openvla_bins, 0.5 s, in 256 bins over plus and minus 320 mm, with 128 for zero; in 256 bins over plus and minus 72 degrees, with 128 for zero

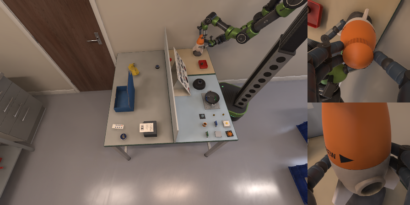R 530 -661 1623, -92 -5 39, 26 -83 49, 79, tips 0 -47 145, 12 49 146, -12 50 146. L 518 -718 1539, 5 52 85, -32 -80 51, 44, tips 0 31 145, 12 -30 146, -12 -30 146. Base. Camera 2003, -5 -52 -85

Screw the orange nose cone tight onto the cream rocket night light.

128 128 128 128 128 128 130 128 128 128 128 128 128 128 128 128 128 128 128 128 128 128 75 128 127 128 128 129 128 128 129 128 128 128 128
